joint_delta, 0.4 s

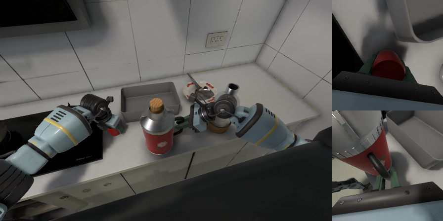R joints 35 46 -33 111 -109 60 -29, 455 -171 101, 31 64 -71, 90 -43 0, 14. L joints 69 17 -65 65 -126 78 5, 571 115 15, 13 -10 -99, -60 -80 1, 61. Torso joints 490. Base. Head -16 49. Camera 124 -21 610, 63 -18 -76, -27 -96 0

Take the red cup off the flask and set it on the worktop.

R500499499500496499501486 L500500499499501499494519 B500500500
